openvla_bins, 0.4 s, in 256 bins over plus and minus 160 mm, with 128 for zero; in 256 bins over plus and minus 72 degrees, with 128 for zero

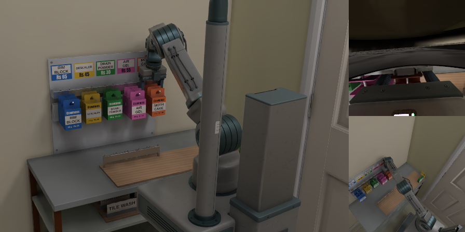R -103 -100 1963, -11 88 46, 87 -14 48, 75. Base. Camera 818, 3 -94 -34

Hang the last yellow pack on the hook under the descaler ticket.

135 110 110 128 133 130 175 128 128 128
